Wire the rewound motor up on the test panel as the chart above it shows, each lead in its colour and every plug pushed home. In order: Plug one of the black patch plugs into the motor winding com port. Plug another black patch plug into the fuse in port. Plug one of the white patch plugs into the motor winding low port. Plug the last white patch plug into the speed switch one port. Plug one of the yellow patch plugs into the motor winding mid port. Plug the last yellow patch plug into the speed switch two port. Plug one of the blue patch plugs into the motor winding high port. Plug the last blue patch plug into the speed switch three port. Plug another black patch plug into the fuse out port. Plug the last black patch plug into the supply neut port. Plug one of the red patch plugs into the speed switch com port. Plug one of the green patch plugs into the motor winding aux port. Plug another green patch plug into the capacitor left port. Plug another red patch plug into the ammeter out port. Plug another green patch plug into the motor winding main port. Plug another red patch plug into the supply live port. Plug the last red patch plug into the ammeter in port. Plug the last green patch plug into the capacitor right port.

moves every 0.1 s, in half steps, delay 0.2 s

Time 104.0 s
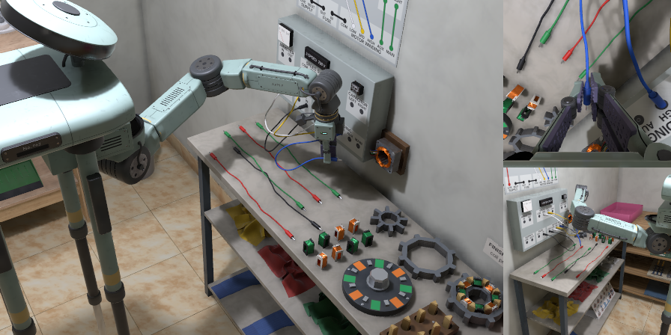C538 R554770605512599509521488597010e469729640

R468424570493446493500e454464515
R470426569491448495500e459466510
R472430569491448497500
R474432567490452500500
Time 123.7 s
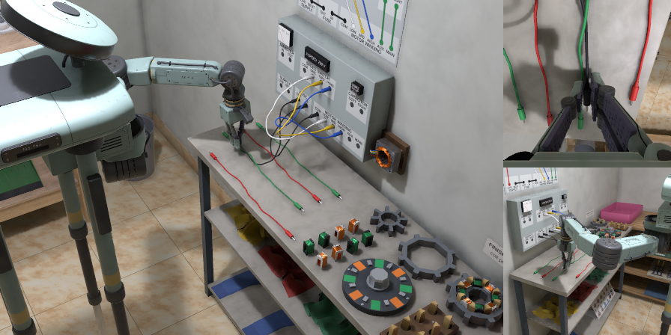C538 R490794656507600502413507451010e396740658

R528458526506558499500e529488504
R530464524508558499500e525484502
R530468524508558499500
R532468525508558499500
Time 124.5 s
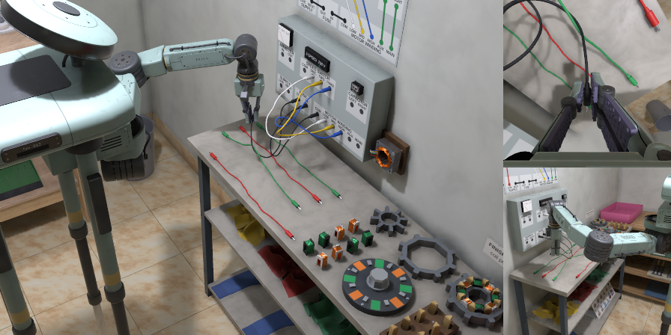C538 R502779666509599504405508531010e408736659

R537466527508558501500
R535468529509556503500
R535468527509554503500
R534472525509546503500
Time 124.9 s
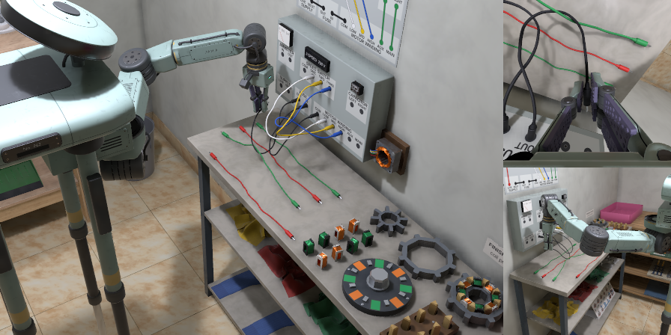C538 R509772671510599505422505562010e414734659

R532478523506538501500e536484494
R530486522504524501500
R523492517502512500500
R514498510
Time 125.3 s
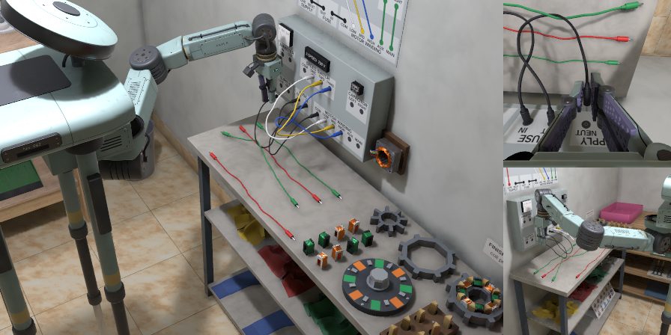C538 R515767676510599506444501583010e423732659

hold
hold
hold
hold
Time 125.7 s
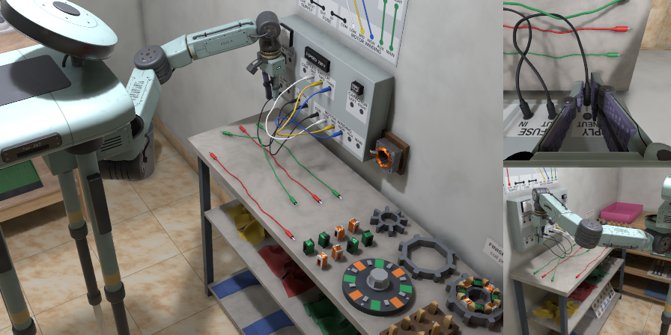C538 R518767678510599507447500585010e426731658

R507502505
R514504510
R518504511
R518500511
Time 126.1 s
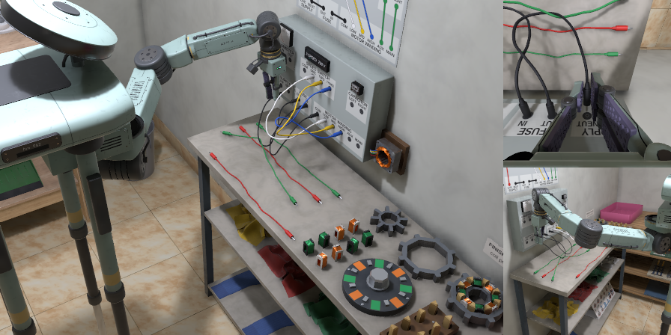C538 R519767679510599506447500585010e427731658

R513494508505500495500
R509490507508500489500
R511490506511500482500
R515492506511500480500
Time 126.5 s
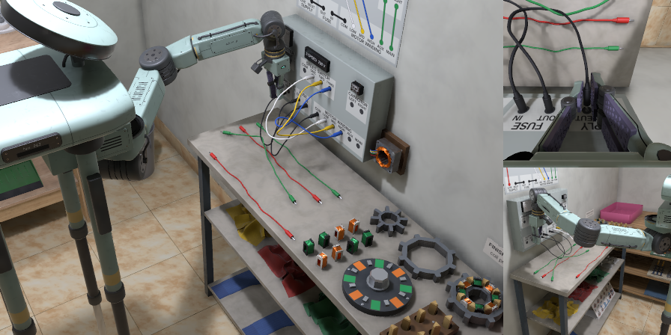C538 R521767681512599509446499584010e429732658

R518496509510500484500
R522496511506500487500
R520498511
hold
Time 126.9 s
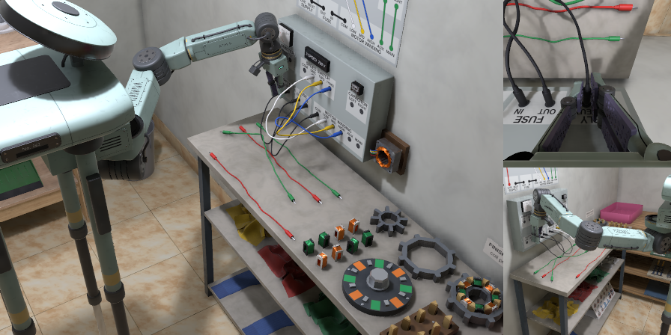C538 R523766682520597513446499584011e425733659

R507500503e492494499
R500500498
hold
R499500496
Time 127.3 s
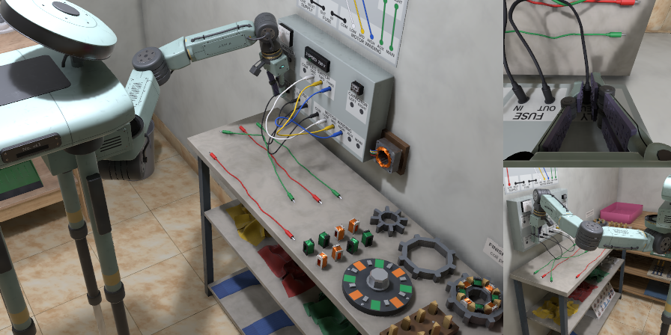C538 R524766682522596514446500584010e425733659

hold
R500498498500502500500
hold
hold
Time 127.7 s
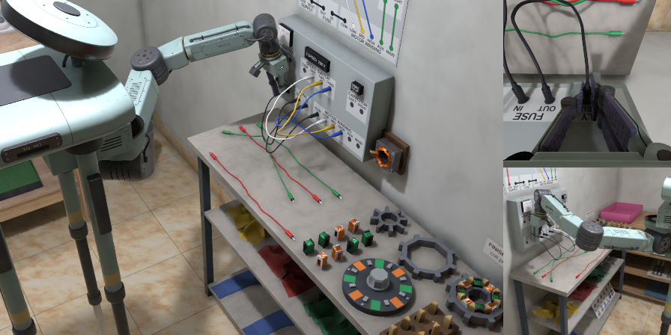C538 R523766682523596515446500584010e424733659

hold
hold
hold
R499498496500500500510
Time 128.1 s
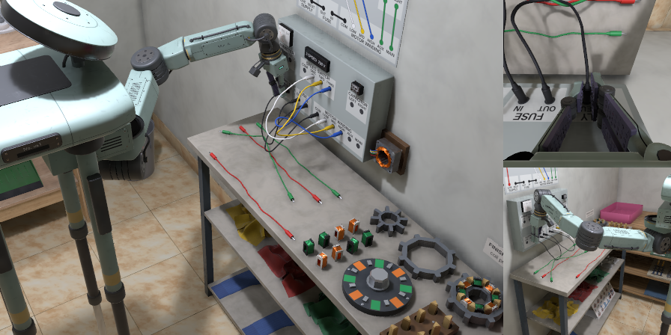C538 R523766682523596515446500584010e424733659

R499498496500500500508
hold
hold
R498502500
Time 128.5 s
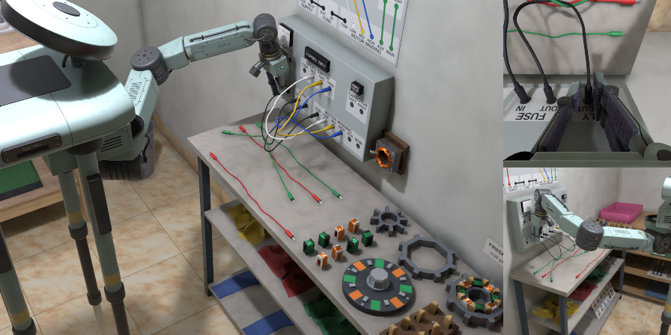C538 R524766681523596515446500584019e424733659

R491506497502500498500
R485510492503502493500
R482510491
R487506492502500498500
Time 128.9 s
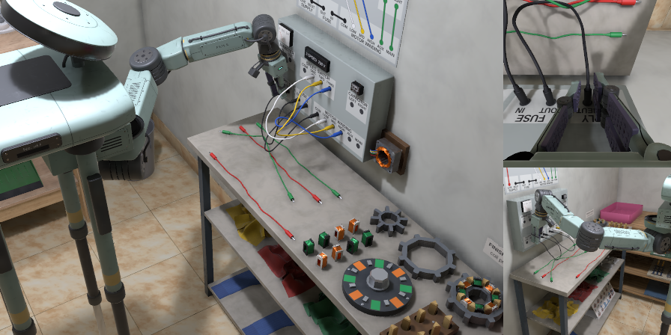C538 R522767681524596516446500584019e423733659

R493504495
hold
hold
R500500500498500500490
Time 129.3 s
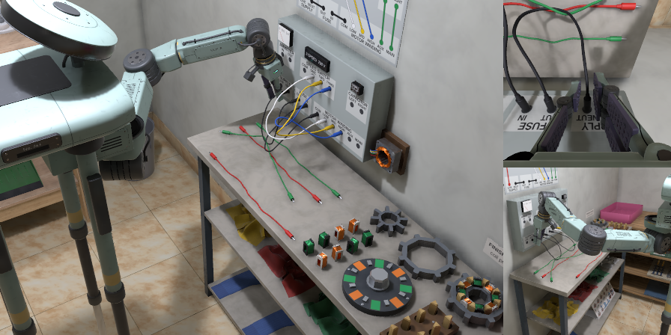C538 R520768680526595517447500585019e418735659

hold
R500500500500500500500
hold
hold
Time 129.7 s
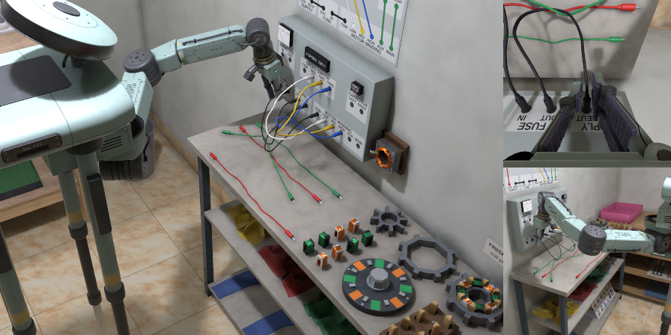C538 R520768680526595516446500584010e418735659

R507500503
R513500508
R520500511
R522500511
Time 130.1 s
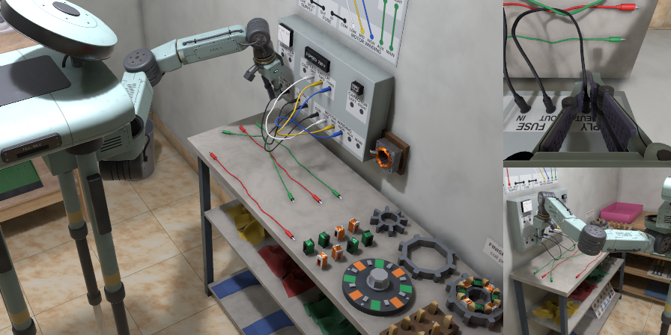C538 R520768680525595516446500584009e418735659

R518500509
R520500511
hold
hold
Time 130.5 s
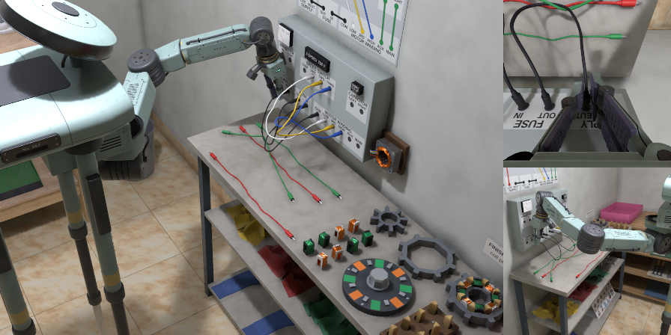C538 R522768681524596516447500584009e421735659

R513500506
R509500505
R504500501
R502500500501500496509
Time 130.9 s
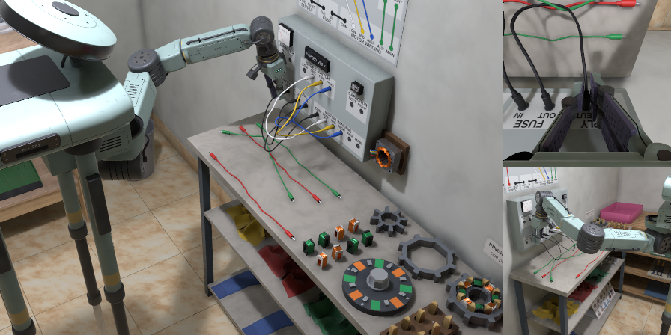C538 R522768681524596516447500585009e421735659

R502500500
hold
hold
hold
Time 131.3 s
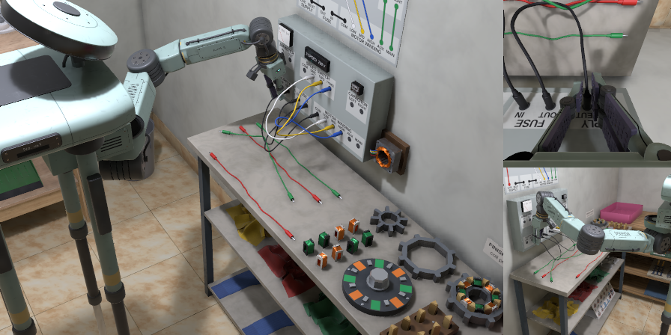C538 R522768681526595516447500585016e420735659

hold
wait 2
R500498500500500500505
R496486499e498488498
R491470493e489478496
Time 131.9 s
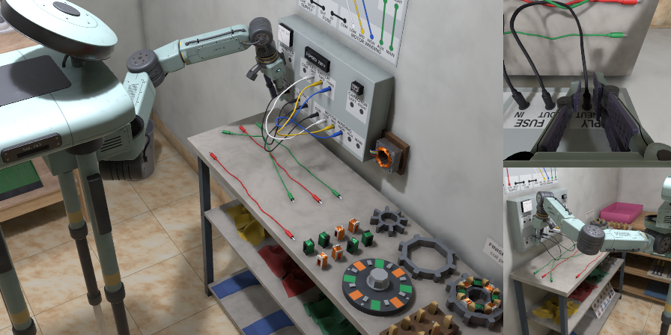C538 R522768681526595516447500585018e420735659

R477454479502506502500
R462448461505514505517
R443450436509522507500
R434460413509530509500e444474493
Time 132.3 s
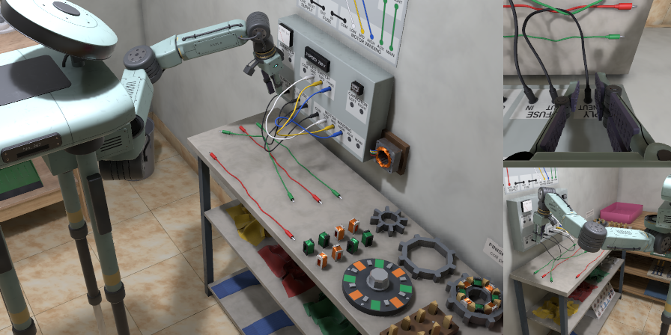C538 R519761678526595517449499586024e418732659

R427478398510534511500e440480491
R433496393508532511500e450488492
R438514388508532511500e459498494
R446522387505532509500e471502496
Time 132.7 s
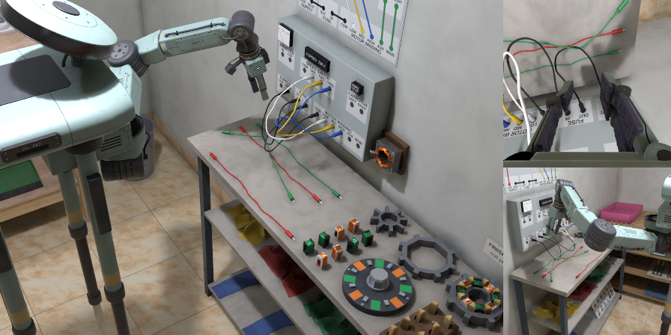C538 R504755658524595519470489595040e405727657

R453534382505532509500e484504499
R461542383505532509500e498504500
R474550383506534511500e521504505
R488554384506536513500e548498507
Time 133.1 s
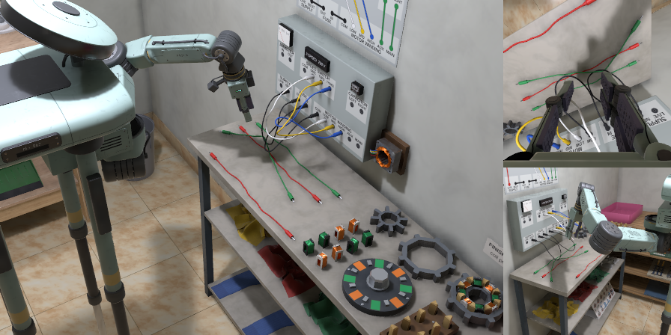C538 R495760637522596519490483598040e400727656

R513560391506538513500e578492506
R537560401504540514500e602492502
R561562411504542514500e621498499
R577560423504542514500e634504489
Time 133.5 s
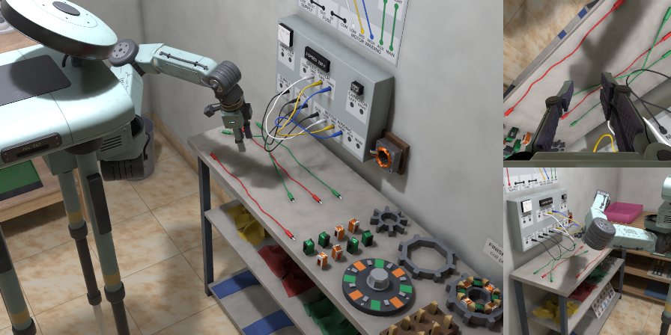C538 R496772612519596519520477595040e415725657

R591556435504542514500e635510481
R601552446502542514500e628518474
R605546459500542512500e611526471
R611544472498544512500e600532468
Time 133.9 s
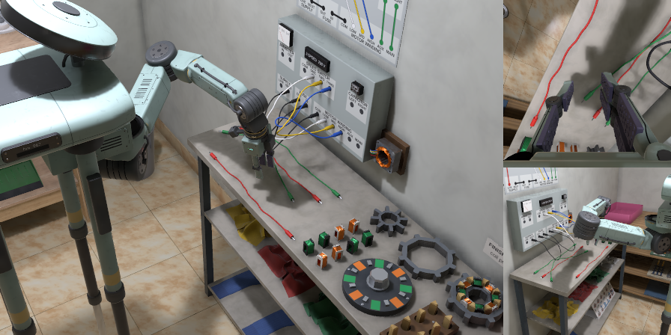C538 R511783600514597517546478586040e436726655

R610538491494544513500e582538471
R603532508492542511500e563538476
R588526519491538507500e544536483
R568520524491530505500e532532487
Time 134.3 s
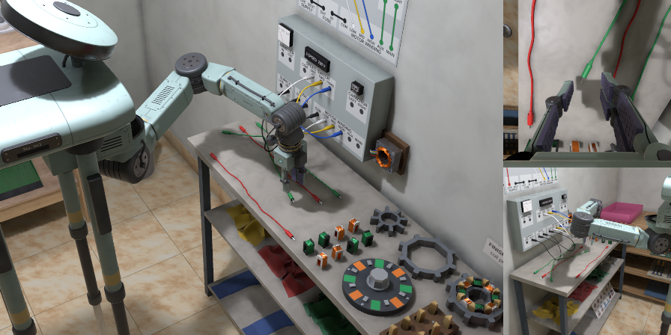C538 R535792596508599510574487566040e460734647

R546514521492520503500e517522493
R529510516496512501500
R513506508498506500500
hold
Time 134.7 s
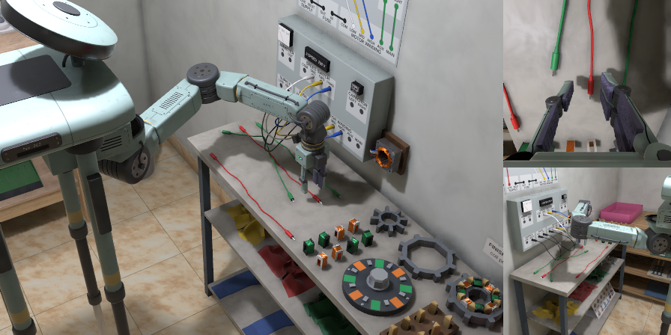C538 R545795599505600504584493554040e465738645

hold
hold
hold
R502516500502498498479
R504530497
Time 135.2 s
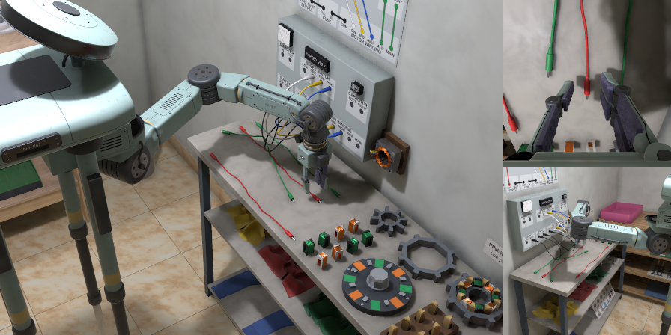C538 R546796600505600503585494553040e466739645

R504536497
R504532499
R502526502
R502518502
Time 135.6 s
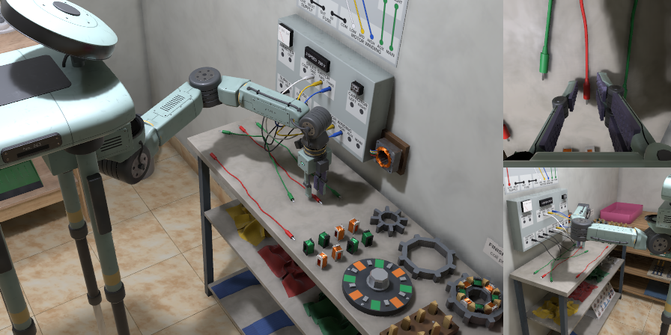C538 R547801599506600504584493553023e466741645

R500510502
R500504500
R500504500500500500481
hold
hold
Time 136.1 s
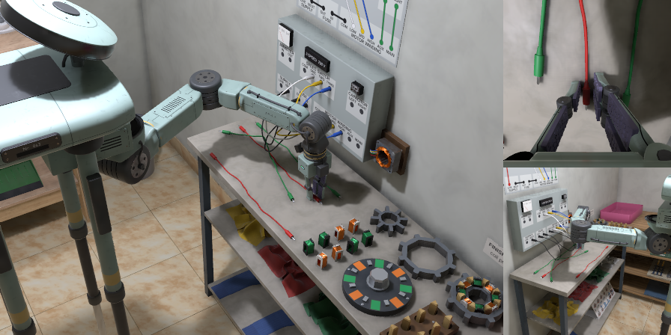C538 R547804600506600504584493553019e466744645

hold
hold
hold
hold
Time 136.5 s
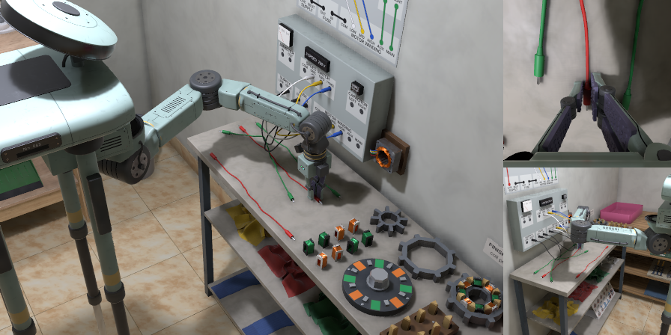C538 R547804600506600504584493553011e466744645

hold
R499488496500498498500
R496474488500494498500e500480498
R487464468502484498500e503468493
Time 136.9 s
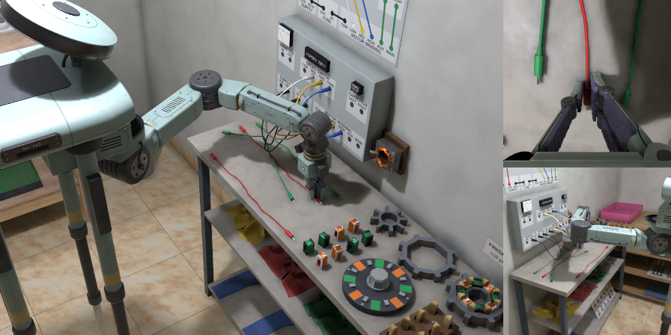C538 R547804600506600504584493553010e466744645

R476462449503474495500
R455460444503462493500
R435458458501454492500
R416462493499452492500
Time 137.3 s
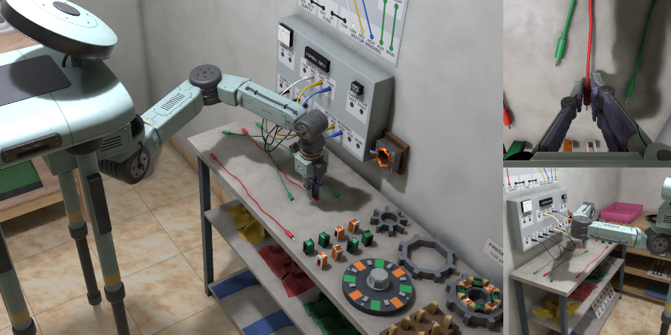C538 R544797592509599507576489564010e467739644

R404462523498454490500e419466539
R402460546497456492500
R403456556495458493500
R407450565495458493500
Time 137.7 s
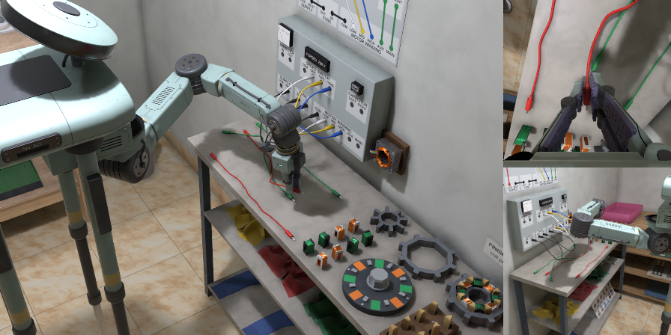C538 R526789592514599510550484585010e457733649

R410444571495458493500e373478528
R419436575495458493500
R431434578493462493500
R441430588493462495500
